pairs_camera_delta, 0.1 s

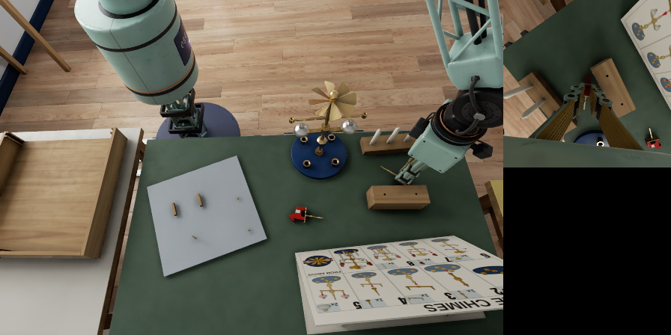R 425 19 771, 10 42 90, -63 73 -27, 13. Camera 1602, -10 -41 -91

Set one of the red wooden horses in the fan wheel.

position x=-1 y=-4 z=-9 rotation rx=+0.0 ry=+0.1 rz=+0.0 grip=-13
